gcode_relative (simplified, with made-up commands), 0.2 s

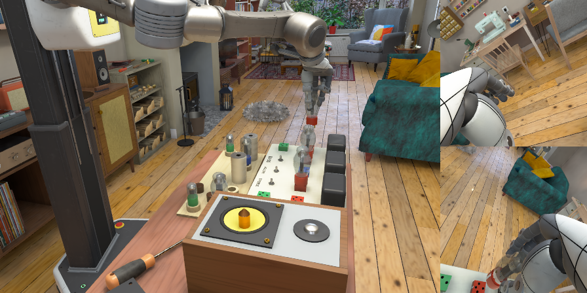R 775 -175 207, 0 0 -100, 53 85 0, 34, tips 14 26 134, 26 76 136, 7 75 135, -11 46 60. L 677 167 396, 0 0 -100, -100 0 0, 104, tips 9 10 133, 25 -112 135, 7 -113 135, -11 -113 131. Camera 607 -1113 488, -11 91 -40, 99 9 -5

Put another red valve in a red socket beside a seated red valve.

T1 G91 G1 X-0.6 Y0.2 Z-17.6 A0.0 B0.1 C-0.4 S19.1
T2 G91 G1 X0.3 Y0.2 Z-0.2
